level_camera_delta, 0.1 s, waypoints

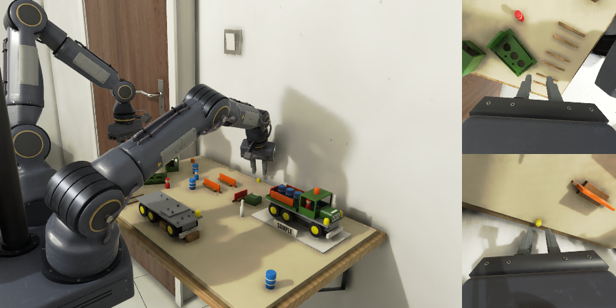R 111 474 1209, 12 91 39, -95 0 30, 26. L -333 418 1155, 1 100 -1, -50 0 -86, 31. Base. Camera 531, 1 33 95, 100 -2 0

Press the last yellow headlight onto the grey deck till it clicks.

R501500499499500500500 L446555563501505501500 B500500500
